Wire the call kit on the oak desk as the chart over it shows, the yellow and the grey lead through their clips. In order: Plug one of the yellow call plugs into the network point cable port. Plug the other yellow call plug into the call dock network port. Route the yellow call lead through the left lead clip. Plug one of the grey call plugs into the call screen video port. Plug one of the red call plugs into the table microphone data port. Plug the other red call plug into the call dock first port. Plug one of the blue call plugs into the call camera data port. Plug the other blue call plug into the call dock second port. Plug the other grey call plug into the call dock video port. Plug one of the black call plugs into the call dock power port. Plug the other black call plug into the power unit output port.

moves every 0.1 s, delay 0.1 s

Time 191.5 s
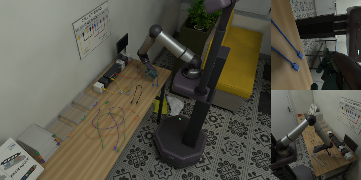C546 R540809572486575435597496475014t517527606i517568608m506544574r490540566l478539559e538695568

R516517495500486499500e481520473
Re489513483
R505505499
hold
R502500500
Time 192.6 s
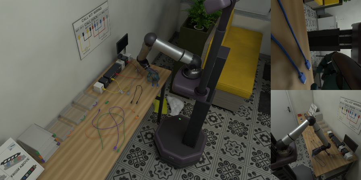C546 R544818571497575434599495490014t517527606i517568608m506544574r490540566l478539559e532703561

R498519501501501501500
R498517500
R496513500
R494510501
R495506501
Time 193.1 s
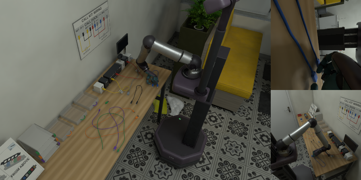C546 R542825571496576435599496489014t517527606i517568608m506544574r490540566l478539559e531709563

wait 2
Rt501499501
Rt501498501
Ri500499499
Rt502498501
hold
Rt502498501
Rt502503501i501496500
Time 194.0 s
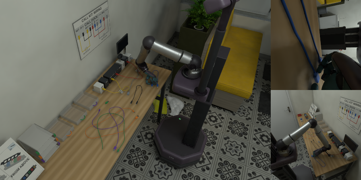C546 R541825571496576435599496489014t516527606i517568607m506544574r490540566l478539559e531709563

Rt501504501
Ri500496501
Ri500496500
Rt501502500i500495500
Rt501502500
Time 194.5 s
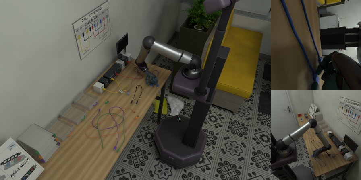C546 R541825571496576435599496489007t516531606i518562608m506543574r490540566l478539559e531709563

Rt501497500i500495500
Rt501499500i500499500
Rt501502499i500498499
Rt501506498i501496497m500500497r500500497l501500497
Rt501507498i501494497
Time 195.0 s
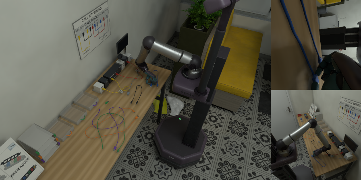C546 R541825571496576435599496489005t517532605i518560607m506543573r491540565l478539559e531709563

Rt501505498m500500497r500500497
Rt501506498i501493497m500500497r500500497l501501498
Rm500500497l501501498
Ri501493497m500500497r500500497l500500498
Rm500500497r499500497l500500498
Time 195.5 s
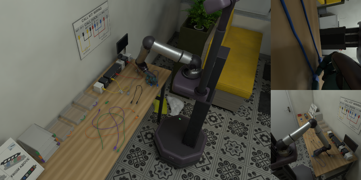C546 R541825571496576435599496489004t517533606i518560607m506544568r491540561l479540555e531709563

hold
R501499500t502507497i502491496m500500497r500501498l500501498
R500491502499501500500t502509495i502489494
R497480504499502500500t502510495i502488494m500501498
R493466509500505500500t501509496i502489495m500501498r499501499l500501499
R489456513500508500500t500506497i501493497
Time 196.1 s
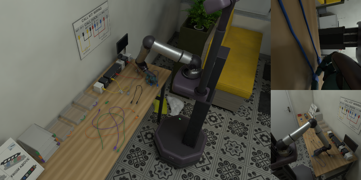C546 R540822572495575434599496488004t518533606i518560608m506544564r491541558l479541552e532706563

R485457518500514500500t500505498m500501499r500501499l500501499
R482464522500519500500t500505497r500501499
R480476524499523500500t500507497i502492496
R480485524499525500500t500505497i501493497r500501499
R481492523499525500500r500501499
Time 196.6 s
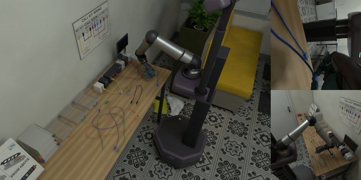C546 R533808579481576437594496467005t518533606i518559608m506545562r490542556l478542551e537699569

R482495522500526500500
R483497521500526501500i501494497
R483498521500526501500
R483498521500525501500
R483498520500525501500
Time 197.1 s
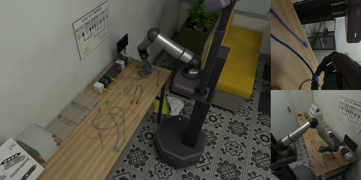C546 R525806588461576447577496436005t518533606i518559608m506545562r490543556l478542551e540700577

R483498520500525500500
R483498519500526500500
R483498519500526500500
R483498519500526501500
R483498519500526501500
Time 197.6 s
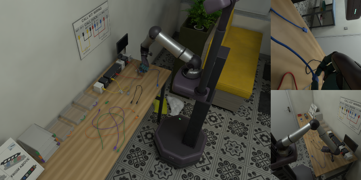C546 R517806597446576464551495414005t518533606i518559608m506545562r490543556l478542551e543700582

R482498519500526501500
R482498519500525500500
R482498519500525500500t499505497i501493496
R481498519500525500500i501494497
R481498519500526501500
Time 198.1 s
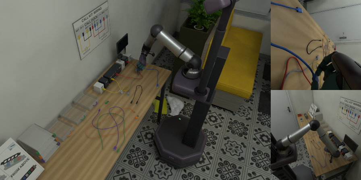C546 R509806605437576484519495402005t517533606i518560608m506545562r490543556l478542551e546698585

R480498519500526501500i501493496
R480498520500526501500i501493497
R477500521500525500500t501506497i502492496
R474503522500525500500t501507496i502491495
R468509523500525500500t501508496i502490495
